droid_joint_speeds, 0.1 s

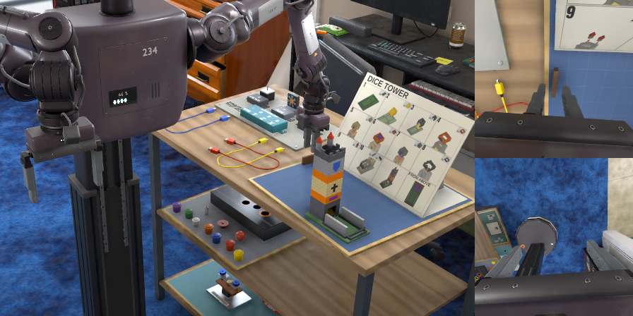R joints -14 132 36 128 -73 40 153, 366 -248 1211, 0 0 -100, 0 -100 0, 110. L joints 34 111 -132 84 7 23 -13, -56 664 869, 0 0 -100, 100 -3 0, 28. Torso joints 829. Base. Camera 1440 -571 1861, -74 48 -48, 53 85 2

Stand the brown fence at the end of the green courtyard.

[0.00, 0.01, 0.01, 0.00, 0.00, 0.01, 0.02, 0.00, 0.29, -0.36, -0.46, -0.24, 0.24, -0.11, 0.20, 0.75, -0.001, 0.000, 0.000, 0.00]
